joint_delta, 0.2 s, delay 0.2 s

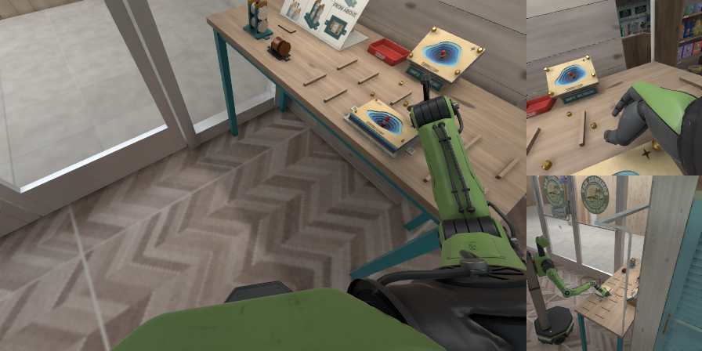R joints 19 45 84 -65 110, 598 -570 56, 72 -8 -68, -8 -100 3, 19, tips 15 23 124, 15 70 126, 6 43 74, -10 40 66. Torso joints 659. Base. Head -8 58. Camera 119 -10 540, 53 -7 -85, -14 -99 0

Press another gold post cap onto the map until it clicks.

R551468404571428499t500500500i500500500m500500499r500500499 B500500500
